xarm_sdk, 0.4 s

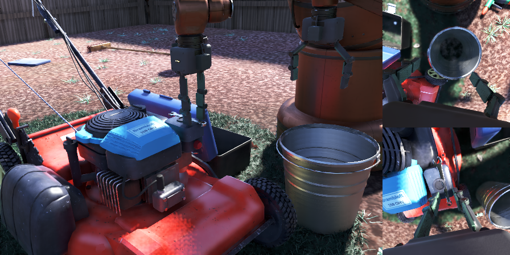R 815 -61 386, 0 0 -100, -100 0 0, 40. L 495 125 428, 0 0 -100, 0 100 0, 138. Camera 1437 576 714, -64 -67 -38, -71 70 -5
right.set_servo_cartesian([815.1, -61.0, 386.3, -179.8, -0.1, -89.8])
right.set_gripper_position(246)
left.set_servo_cartesian([494.8, 124.7, 427.8, -179.9, -0.1, -180.0])
left.set_gripper_position(850)

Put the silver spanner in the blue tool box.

right.set_servo_cartesian([814.5, -61.4, 380.8, -180.0, 0.0, -89.7])
right.set_gripper_position(57)
left.set_servo_cartesian([495.1, 124.8, 427.7, -179.9, -0.1, -180.0])
